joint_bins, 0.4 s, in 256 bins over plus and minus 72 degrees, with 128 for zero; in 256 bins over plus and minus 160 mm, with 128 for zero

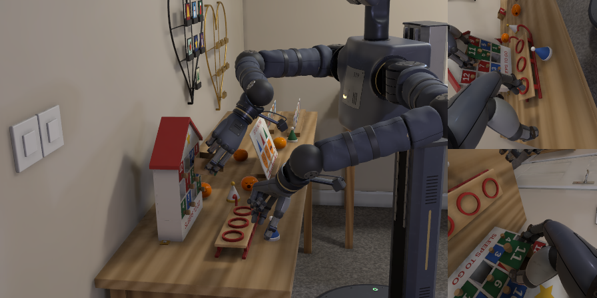R joints 93 -7 -96 77 51 -71 10, 584 155 194, 54 -42 -73, 41 89 -21, 47, tips 14 14 124, 24 77 125, 6 75 125, -10 42 56, -21 41 51. L joints 88 79 -103 91 130 -51 -106, 517 396 105, 42 0 -91, 0 100 0, 72, tips 15 -3 124, 24 -90 125, 6 -90 126, -10 -40 66, -21 -39 59. Torso joints 639. Base. Camera 845 1582 667, -19 -94 -29, -98 21 -4

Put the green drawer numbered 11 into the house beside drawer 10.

125 127 130 124 126 128 124 84 128 128 128 128 128 128 128 128 128 128 128 128 128 128 128 130 128 125 127 129 128 127 192 128 128 128 128 128 128 128 128 128 128 128 128 128 128 128 129 128 128 128
